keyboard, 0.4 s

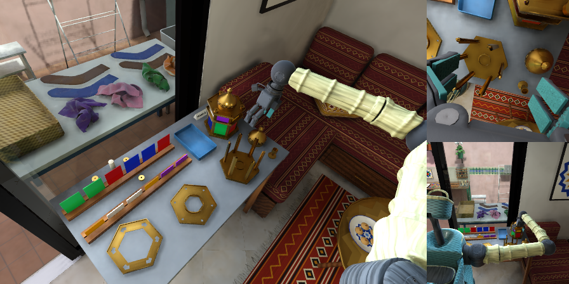R 284 684 708, -13 99 -5, 73 13 67, 112. Base. Camera 948, 10 77 63, 99 -13 0

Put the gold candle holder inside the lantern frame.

> d77 f29 w5 i1 e1 l4
